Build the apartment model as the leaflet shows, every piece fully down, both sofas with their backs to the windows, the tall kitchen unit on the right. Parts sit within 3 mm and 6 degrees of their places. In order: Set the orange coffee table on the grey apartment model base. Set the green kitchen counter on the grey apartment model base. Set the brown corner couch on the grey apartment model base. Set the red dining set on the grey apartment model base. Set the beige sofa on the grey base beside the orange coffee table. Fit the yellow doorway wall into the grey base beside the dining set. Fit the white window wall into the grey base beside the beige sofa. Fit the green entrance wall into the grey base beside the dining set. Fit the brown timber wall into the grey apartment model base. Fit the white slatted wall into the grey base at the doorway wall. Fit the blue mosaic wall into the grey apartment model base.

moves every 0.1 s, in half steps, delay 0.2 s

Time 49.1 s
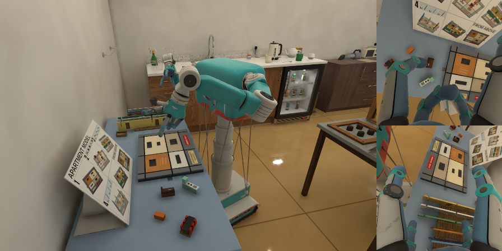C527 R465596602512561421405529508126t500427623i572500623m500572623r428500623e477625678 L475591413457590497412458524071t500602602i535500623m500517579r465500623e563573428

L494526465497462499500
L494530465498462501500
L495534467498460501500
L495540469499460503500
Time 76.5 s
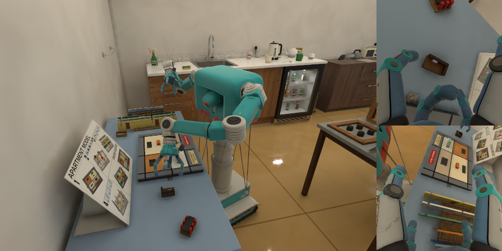C527 R465609602512561421405529508126t500427623i572500623m500572623r428500623e481631685 L473650422502577436502436423071t500602602i551500623m500517579r449500623e542601437

L497536481500478500500
L500524491498488501500
L499506498498496501500
hold
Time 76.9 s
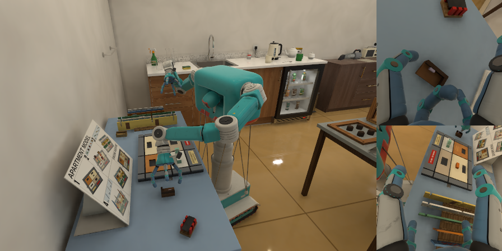C527 R465609602512561421405529508126t500427623i572500623m500572623r428500623e481631685 L473657417513577437515436425071t500602602i551500623m500517579r449500623e537604441

L501496502
L503500501
L501514502
L499526503503502501500
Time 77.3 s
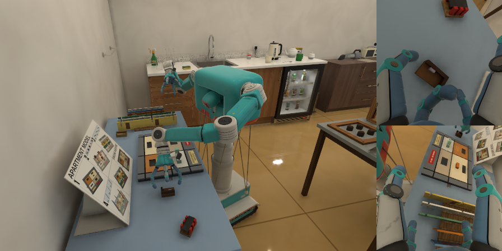C527 R465609602512561421405529508126t500427623i572500623m500572623r428500623e481631685 L473657417513577437515436425071t500602602i551500623m500517579r449500623e537604441

L499530503
L500526500500500500500
L501522502
L501516502
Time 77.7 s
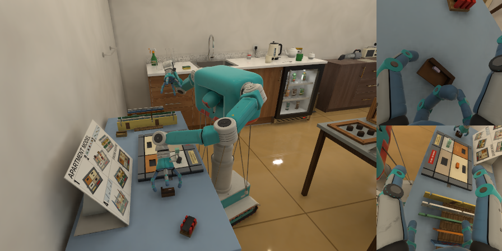C527 R465609602512561421405529508126t500427623i572500623m500572623r428500623e481631685 L472663418513577438515436424071t500602602i551500623m500517579r449500623e536607442

hold
hold
hold
L502498499
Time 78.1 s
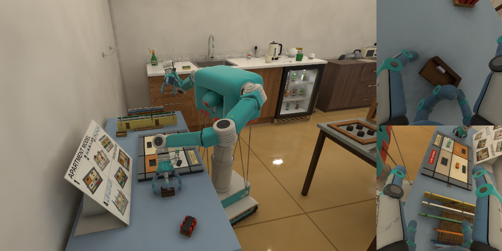C527 R465609602512561421405529508126t500427623i572500623m500572623r428500623e481631685 L472666418513577438515436424071t500602602i551500623m500517579r449500623e536609443

L502500499
L502500499
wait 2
Li486500500r514500500
hold
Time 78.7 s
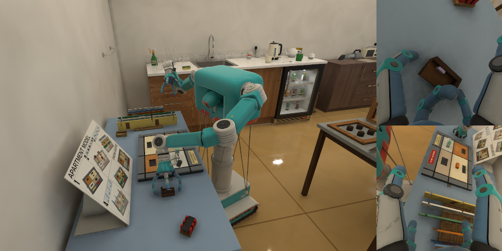C527 R465609602512561421405529508126t500427623i572500623m500572623r428500623e481631685 L472666417513577438515436424071t500602602i551500623m500517579r449500623e536609443

Li487500500r513500500
Li489500500r511500500
hold
hold
